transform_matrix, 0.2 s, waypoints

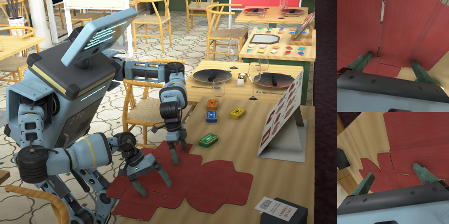R 585 -231 826, 53 7 -84, -84 -11 -54, 108. L 546 67 796, 19 2 -98, -13 99 0, 110. Base. Camera 1196 -1307 1692, -41 81 -42, 90 44 -4
right matrix: 0.136 -0.836 0.532 0.585 -0.991 -0.114 0.073 -0.231 0.000 -0.537 -0.844 0.826; gripper: 0.108
left matrix: -0.973 -0.135 0.189 0.546 -0.133 0.991 0.024 0.067 -0.191 -0.002 -0.982 0.796; gripper: 0.110
base: 0.000 0.000 0.000

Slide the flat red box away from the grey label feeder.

right matrix: 0.136 -0.855 0.500 0.580 -0.991 -0.115 0.071 -0.230 -0.003 -0.505 -0.863 0.836; gripper: 0.110
left matrix: -0.975 -0.140 0.173 0.543 -0.137 0.990 0.027 0.069 -0.175 0.003 -0.985 0.784
